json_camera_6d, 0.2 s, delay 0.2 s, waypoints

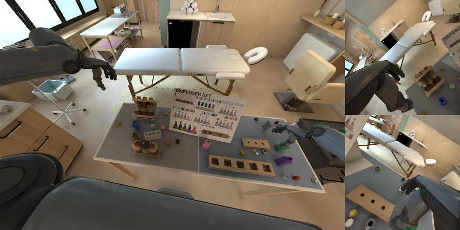R 620 133 670, -14 58 80, 11 -79 60, 76, tips 17 0 124, 28 92 125, 6 93 125, -17 93 121. L -305 -156 544, 0 61 79, -25 77 -59, 63, tips 17 -7 124, 27 -86 125, 6 -87 125, -16 -86 121. Base. Camera 1580, 0 -61 -79
{"right": {"position": [0.620, 0.133, 0.670], "rotation": [-0.983, -0.176, -0.045, 0.114, -0.793, 0.599], "gripper": 0.076, "thumb": [0.017, 0.000, 0.124], "index": [0.028, 0.092, 0.125], "middle": [0.006, 0.093, 0.125], "ring": [-0.017, 0.093, 0.121]}, "left": {"position": [-0.305, -0.156, 0.544], "rotation": [0.969, 0.194, -0.155, -0.248, 0.765, -0.594], "gripper": 0.063, "thumb": [0.017, -0.007, 0.124], "index": [0.027, -0.086, 0.125], "middle": [0.006, -0.087, 0.125], "ring": [-0.016, -0.086, 0.121]}, "base": [0.000, 0.000, 0.000]}

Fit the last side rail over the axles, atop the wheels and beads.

{"right": {"position": [0.620, 0.162, 0.707], "rotation": [-0.984, -0.174, -0.042, 0.115, -0.794, 0.597], "gripper": 0.076, "thumb": [0.017, 0.000, 0.124], "index": [0.028, 0.093, 0.125], "middle": [0.006, 0.093, 0.125], "ring": [-0.017, 0.093, 0.121]}, "left": {"position": [-0.305, -0.156, 0.544], "rotation": [0.969, 0.194, -0.155, -0.248, 0.765, -0.594], "gripper": 0.063, "thumb": [0.017, -0.007, 0.124], "index": [0.027, -0.086, 0.125], "middle": [0.006, -0.087, 0.125], "ring": [-0.016, -0.086, 0.121]}, "base": [0.000, 0.000, 0.000]}
